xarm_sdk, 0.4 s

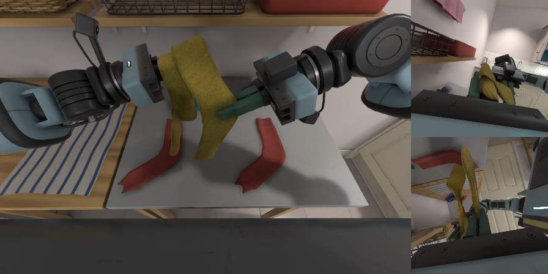R 383 -34 264, -14 90 -42, -99 -14 4, 3. L 467 20 314, 30 -94 18, -95 -30 3, 3. Base. Head 0 56. Camera 190 0 466, 56 0 -83, 0 -100 0
right.set_servo_cartesian([382.8, -33.6, 263.9, 174.8, 64.9, -86.8])
right.set_gripper_position(23)
left.set_servo_cartesian([466.6, 19.8, 314.3, 8.4, -79.5, 99.5])
left.set_gripper_position(26)
base.move(0.0, 0.0, 0.0)
head.move(-0.1, 55.9)

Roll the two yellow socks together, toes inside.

right.set_servo_cartesian([389.7, -15.7, 243.2, 173.4, 74.7, -86.7])
right.set_gripper_position(41)
left.set_servo_cartesian([466.6, 19.9, 314.6, 8.1, -79.6, 99.7])
left.set_gripper_position(46)
head.move(-0.2, 55.7)
